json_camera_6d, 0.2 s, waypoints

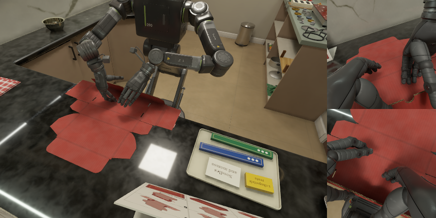R -227 -100 881, 54 20 82, -30 95 -4, 96, tips 15 -12 123, 21 106 124, 4 106 125, -12 107 121, -28 104 102. L -173 -65 842, -46 60 65, 35 -56 75, 96, tips 16 14 122, 21 -106 124, 4 -106 125, -13 -107 122, -28 -104 102. Base. Camera 621, 4 -71 -71
{"right": {"position": [-0.227, -0.100, 0.881], "rotation": [0.787, 0.223, -0.575, -0.298, 0.954, -0.038], "gripper": 0.096, "thumb": [0.015, -0.012, 0.123], "index": [0.021, 0.106, 0.124], "middle": [0.004, 0.106, 0.125], "ring": [-0.012, 0.107, 0.121], "little": [-0.028, 0.104, 0.102]}, "left": {"position": [-0.173, -0.065, 0.842], "rotation": [-0.815, -0.577, -0.048, 0.349, -0.556, 0.755], "gripper": 0.096, "thumb": [0.016, 0.014, 0.122], "index": [0.021, -0.106, 0.124], "middle": [0.004, -0.106, 0.125], "ring": [-0.013, -0.107, 0.122], "little": [-0.028, -0.104, 0.102]}, "base": [0.000, 0.000, 0.000]}

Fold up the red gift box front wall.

{"right": {"position": [-0.229, -0.097, 0.888], "rotation": [0.781, 0.236, -0.578, -0.297, 0.955, -0.011], "gripper": 0.096, "thumb": [0.015, -0.012, 0.123], "index": [0.021, 0.106, 0.124], "middle": [0.004, 0.106, 0.125], "ring": [-0.019, 0.115, 0.119], "little": [-0.028, 0.104, 0.102]}, "left": {"position": [-0.179, -0.045, 0.841], "rotation": [-0.827, -0.558, -0.072, 0.357, -0.618, 0.701], "gripper": 0.091, "thumb": [0.015, 0.005, 0.125], "index": [0.021, -0.106, 0.124], "middle": [0.004, -0.106, 0.125], "ring": [-0.013, -0.107, 0.122], "little": [-0.028, -0.104, 0.102]}, "base": [0.000, 0.000, 0.000]}
